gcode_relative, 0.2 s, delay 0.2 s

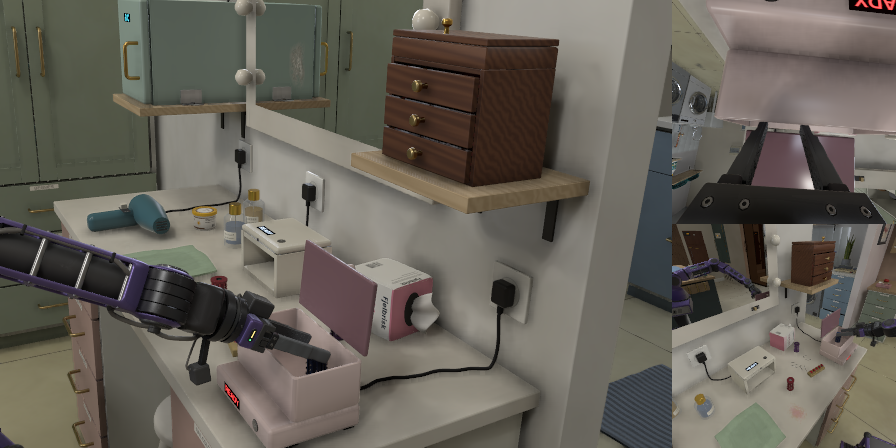R 641 376 113, 28 82 -49, -94 33 1, 46. Camera 1233 -295 594, -61 73 -31, 76 65 4

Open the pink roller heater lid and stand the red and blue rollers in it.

G91 G1 X-37.3 Y10.3 Z13.8 A-3.8 B1.1 C-0.3 S46.5
